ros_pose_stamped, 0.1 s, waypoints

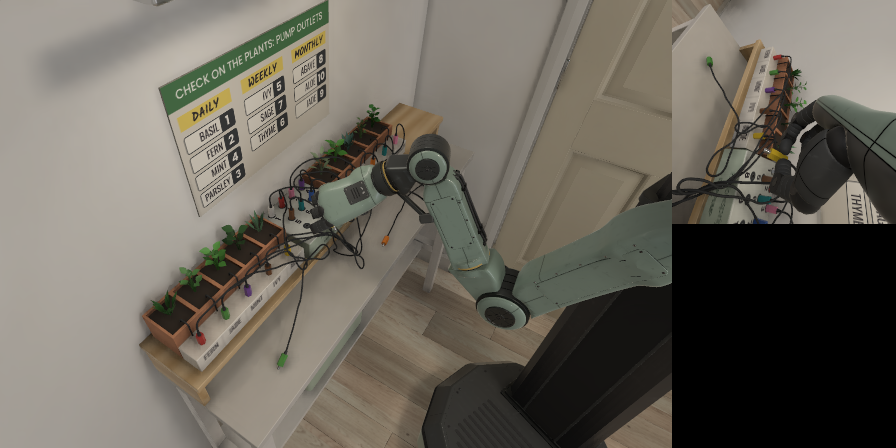R 386 -495 241, 0 -64 -77, 100 -3 3, 0, tips 23 42 129, 28 67 131, 8 53 79, -13 50 70. Base. Camera 733 48 884, -39 -57 -72, -83 56 0
pose: {position: {x: 0.3858, y: -0.4952, z: 0.2409}, orientation: {x: 0.678, y: 0.650, z: -0.237, w: 0.247}}
gripper: {position: 0.0000}
thumb: {thumb_x: 0.0231, thumb_y: 0.0420, thumb_z: 0.1289}
index: {index_x: 0.0282, index_y: 0.0667, index_z: 0.1314}
middle: {middle_x: 0.0079, middle_y: 0.0533, middle_z: 0.0794}
ring: {ring_x: -0.0132, ring_y: 0.0502, ring_z: 0.0702}
base: {forward: 0.0000, left: 0.0000, turn_left: 0.000}

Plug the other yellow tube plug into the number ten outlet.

pose: {position: {x: 0.3574, y: -0.5454, z: 0.2595}, orientation: {x: 0.639, y: 0.608, z: -0.329, w: 0.339}}
gripper: {position: 0.0002}
thumb: {thumb_x: 0.0245, thumb_y: 0.0570, thumb_z: 0.1204}
index: {index_x: 0.0275, index_y: 0.0519, index_z: 0.1225}
middle: {middle_x: 0.0079, middle_y: 0.0533, middle_z: 0.0784}
ring: {ring_x: -0.0132, ring_y: 0.0504, ring_z: 0.0705}
